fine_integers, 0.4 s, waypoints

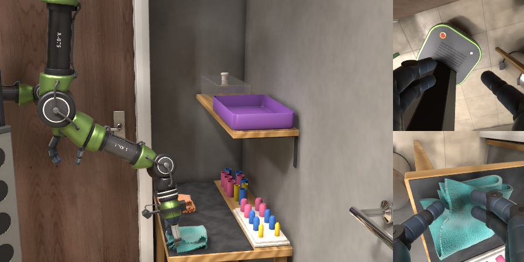R 300 -388 785, 35 16 -92, 56 76 34, 31, tips 0 -26 145, 12 22 147, -12 23 147. L 258 60 955, 0 0 -100, 45 -89 0, 56, tips 0 37 145, 12 -36 147, -12 -36 146. Base. Camera -812 -1319 1480, 77 59 -24, 61 -79 0
29957,-38821,78482,9291,26724,3889,3130,0,-2609,14548,1151,2208,14674,-1152,2253,14662,25765,6034,95480,-30554,-7294,-49,5562,0,3684,14533,1151,-3586,14675,-1152,-3589,14635,0,0,0

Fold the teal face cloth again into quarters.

30688,-38930,80484,11230,27188,1661,3271,0,-2589,14529,1152,2452,14669,-1152,2472,14663,25778,6040,95476,-30558,-7295,-41,5559,0,3680,14535,1151,-3640,14678,-1152,-3624,14640,1,-1,0
